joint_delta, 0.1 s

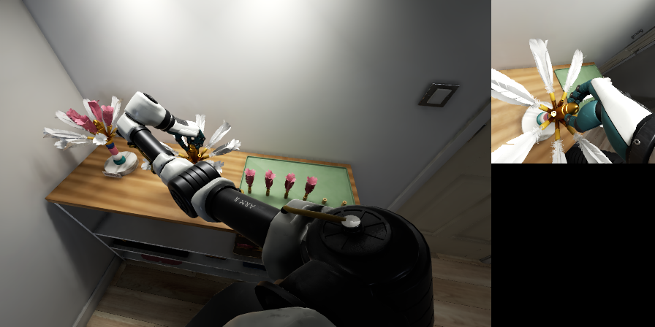R joints 59 -1 40 -37 -108 100, 591 -330 1051, 0 0 -100, -32 -95 0, 21, tips 14 28 124, 24 64 125, 6 65 125, -10 43 56, -22 42 51. Torso joints 448. Base. Head -46 46. Camera 49 -61 1552, 48 -50 -72, -72 -70 0

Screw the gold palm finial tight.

R501501498501502498485t502506499i499496499m500498500r500500500l500500500 B500500500
